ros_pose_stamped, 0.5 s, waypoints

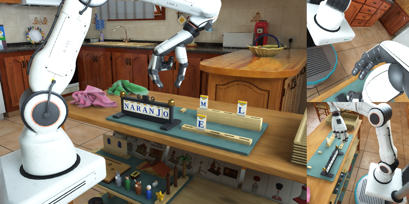R 469 -167 214, 1 0 -100, -56 83 0, 40, tips 21 36 177, 34 97 178, 9 97 178, -14 57 94, -30 55 85. Camera -351 -650 425, 79 54 -29, 56 -83 -1
pose: {position: {x: 0.4692, y: -0.1672, z: 0.2145}, orientation: {x: -0.290, y: 0.957, z: 0.000, w: 0.003}}
gripper: {position: 0.0399}
thumb: {thumb_x: 0.0210, thumb_y: 0.0358, thumb_z: 0.1766}
index: {index_x: 0.0337, index_y: 0.0967, index_z: 0.1779}
middle: {middle_x: 0.0091, middle_y: 0.0973, middle_z: 0.1782}
ring: {ring_x: -0.0138, ring_y: 0.0567, ring_z: 0.0939}
little: {little_x: -0.0305, little_y: 0.0553, little_z: 0.0849}

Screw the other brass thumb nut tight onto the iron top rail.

finished: true
